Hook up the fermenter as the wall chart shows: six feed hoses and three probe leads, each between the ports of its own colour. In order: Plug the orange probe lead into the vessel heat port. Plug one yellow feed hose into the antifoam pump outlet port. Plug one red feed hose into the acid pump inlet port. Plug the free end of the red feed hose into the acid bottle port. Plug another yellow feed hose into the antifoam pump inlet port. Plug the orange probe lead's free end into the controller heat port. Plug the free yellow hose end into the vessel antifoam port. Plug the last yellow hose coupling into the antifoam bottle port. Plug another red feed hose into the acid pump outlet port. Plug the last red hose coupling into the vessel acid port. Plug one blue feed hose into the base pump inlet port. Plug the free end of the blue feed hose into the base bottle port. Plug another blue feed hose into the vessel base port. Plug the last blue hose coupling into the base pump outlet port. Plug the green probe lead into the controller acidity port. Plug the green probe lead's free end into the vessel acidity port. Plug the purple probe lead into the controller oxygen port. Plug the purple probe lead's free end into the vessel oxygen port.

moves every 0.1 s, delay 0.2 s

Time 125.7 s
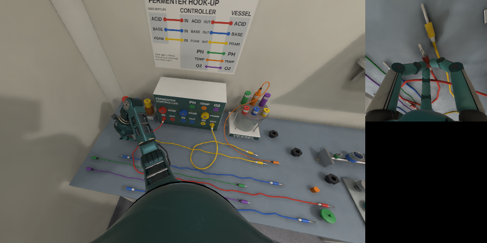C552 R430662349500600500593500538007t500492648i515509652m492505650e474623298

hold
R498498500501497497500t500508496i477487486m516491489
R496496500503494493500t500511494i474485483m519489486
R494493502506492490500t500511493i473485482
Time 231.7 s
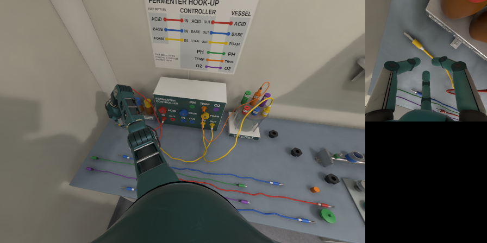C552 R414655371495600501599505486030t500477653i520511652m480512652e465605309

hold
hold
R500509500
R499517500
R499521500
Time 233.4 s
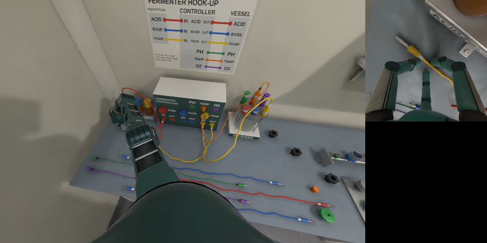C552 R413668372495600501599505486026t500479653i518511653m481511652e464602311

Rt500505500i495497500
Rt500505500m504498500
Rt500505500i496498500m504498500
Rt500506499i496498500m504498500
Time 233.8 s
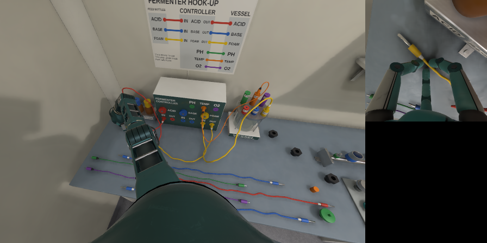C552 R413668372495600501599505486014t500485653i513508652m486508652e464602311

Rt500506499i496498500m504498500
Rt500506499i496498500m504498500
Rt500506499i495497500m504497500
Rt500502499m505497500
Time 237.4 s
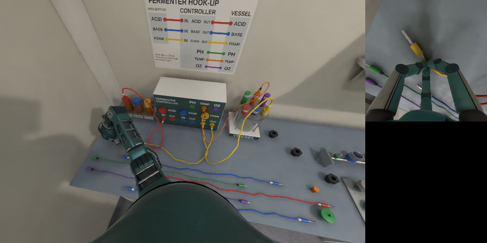C552 R409667346495600500600505507000t500494651i510506652m495503653e466623294

Rt500495499i497498496m500500496
R500501500t500484501i508505500m487508500
Rt500482502i510506500m485509501
Rt500483503i510506501m485508502
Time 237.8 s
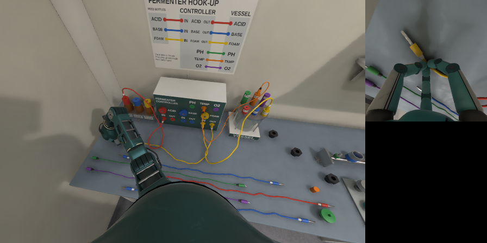C552 R409668347495600500600505507002t500492650i511507652m493504651e466623294

Rt500494501i508505501m492504501
Rt500501500i506503501m495503501
R500500500
R501495500t500502500
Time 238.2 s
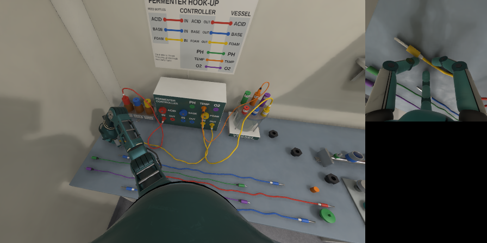C552 R409668347495600500600505507032t500474653i521512652m480512652e466623294

R501489500
R501481501i498499500m501499500
R501477500i497498500m502499500
R501485500
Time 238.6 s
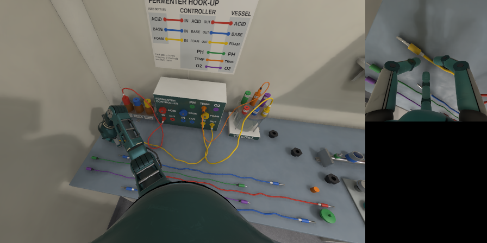C552 R410665346495600499600505507034t500477653i524514653m478513653e466623294

hold
hold
R500500500
R499499500500499500500
R495494501500495499500
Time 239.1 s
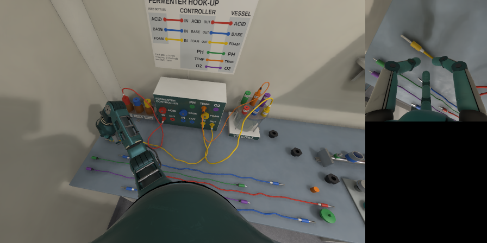C552 R410660347495600500600505507030t500477653i521512653m479512653e465622295

R490489503500491498500
R485488505501487498500
R482490505501485497500
R483496503501486498500
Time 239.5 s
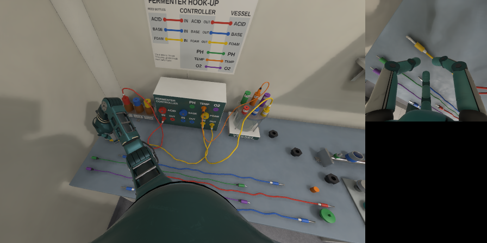C552 R407657348497600499599503517030t500477653i521512653m479512653e463618297

R487502501500489499500
R494503500500494499500
R498501500
hold
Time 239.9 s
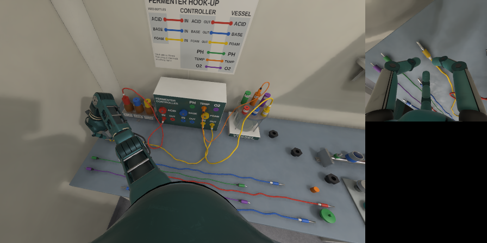C552 R401656349500600500594500535030t500477653i521512653m479512653e456608302

hold
R500509501
R500518501
R501522500
R501521500
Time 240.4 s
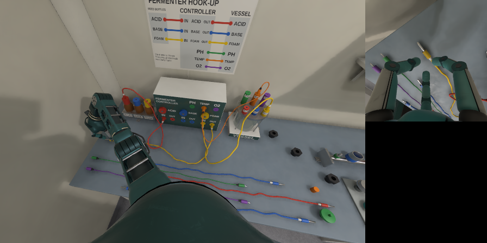C552 R400658349500600500594500535030t500477653i521512653m479512653e456607302

R500518500
R500513500
R500510500
R500508500
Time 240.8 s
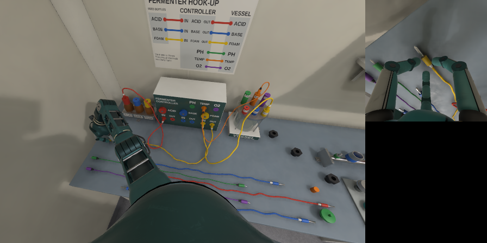C552 R400667349500600500594500535030t500477653i520512653m479512653e456607302

Rt500503500i498499500m503498500
Rt500505500i496498500m504498500
R500506500t500505500m504498500
Rt500505500i496498500m504498500
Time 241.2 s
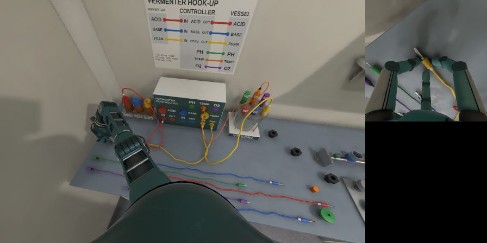C552 R400669349500600500594500535030t500477652i520512652m480512652e455607303

Rt500505500i500500501m504498500
Rt500505500i501500500m504498500
Rt500505500m504498500
Rt500499500m504498500
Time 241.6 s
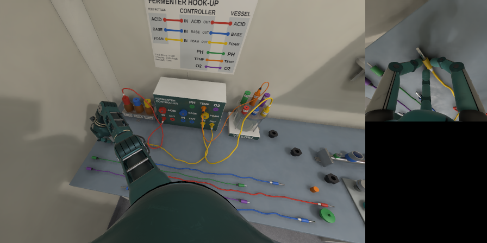C552 R400669349499600500594500535020t500483653i517510652m484509652e456607303

Rt500499500m504498500
R503506500m504498500
Rt500504498i496497498m504498498
Rt500510496i488493495m510494494
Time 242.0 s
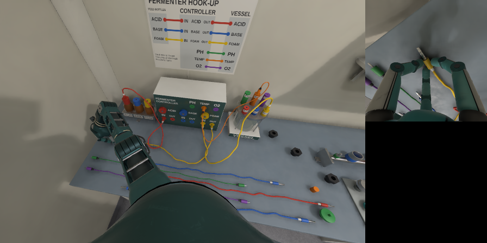C552 R400669349499600500594501535016t500485652i518510652m489507652e456607303

Rt500515493i482489490m516491489
Rt500513493i481489490m516491489
R501504499
R501499499t500509495
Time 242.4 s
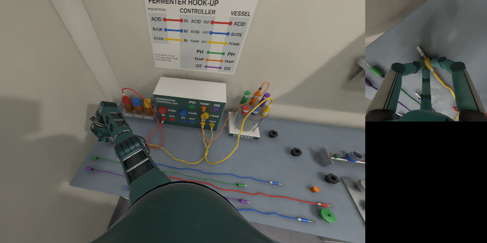C552 R400669349500600501594500535009t500490650i517510651m492505651e456607302

R501492499
R501482500m512493492
R501476500
R501484500
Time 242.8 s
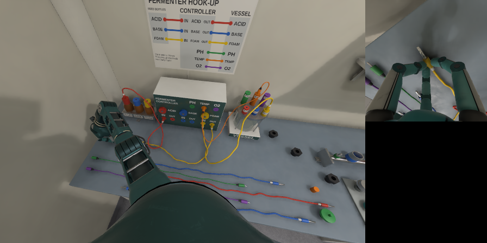C552 R400667349500600500594500535007t500492649i518510652m494503649e456608302

R500494500
hold
hold
hold
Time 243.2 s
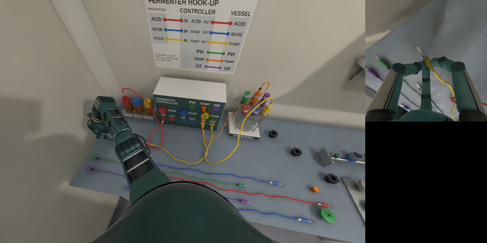C552 R400661349500600500594500535007t500492649i518510652m494503649e456607302

hold
R501489494502500496500t500513493i476486485m517490487
R501478488503499491500t500514492i474485484m519489486
R503470484505500487500i474485483
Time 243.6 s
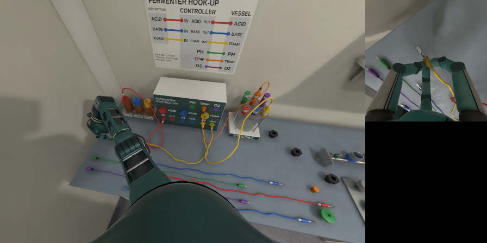C552 R400661349500600500594500535007t500492649i518510652m494503649e456607302

R505465484508501485500m519489485
R508466486510503484500
R511468490511504485500
R513473496512504487500
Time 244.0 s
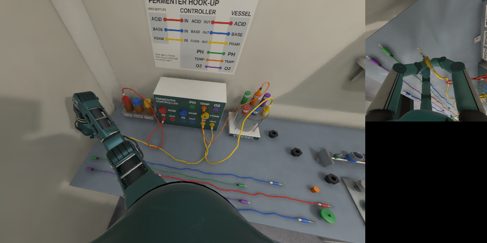C552 R403647343520597510592478534006t500493649i517510652m494503649e451608298

R513479501513503487500
R514486507514501488500
R515490513514498489500
R516494517514496488500
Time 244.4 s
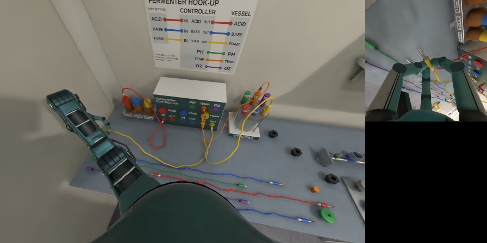C552 R409636342539588526586455522006t500493649i517510652m494503649e445608292

R516497518513493488500
R516499519512491488500
R516499519510490488500
R515498518509489488500
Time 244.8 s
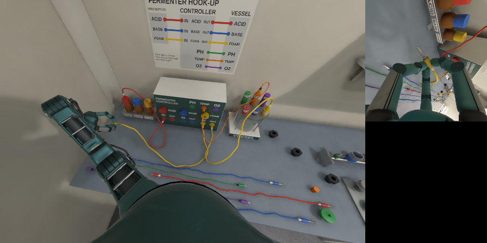C552 R416633350550573546576437518006t500493649i517510652m494503649e445610289

R515498517509489487500
R514496515508489487500
R513496514506489487500
R513495513505488487500
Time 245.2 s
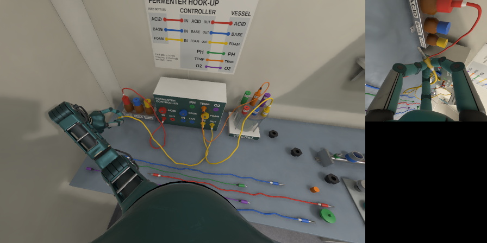C552 R423632358553556564559422519006t500493649i517510652m494503649e448615287

R514493511505488486500
R514492509505488486500
R513491507504489486500
R513490506503489486500
